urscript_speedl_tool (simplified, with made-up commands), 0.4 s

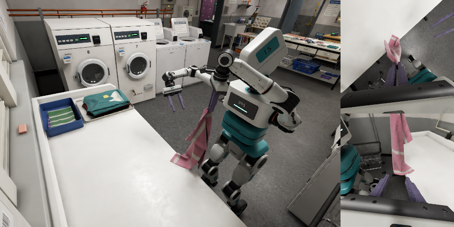R 96 663 1017, 34 57 -75, -94 14 -31, 59. L 232 473 746, -4 100 8, -4 -8 100, 7. Base. Camera 1731, 3 57 82, 100 -6 0

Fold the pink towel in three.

right: speedl(in_tool([0.000, 0.000, 0.000, 0.00, 0.00, 0.00]), a=5)
right: rq_move(137)
left: speedl(in_tool([-0.001, 0.004, 0.001, 0.00, -0.01, 0.10]), a=5)
left: rq_move(240)
set_base([0.000, 0.000, 0.000])
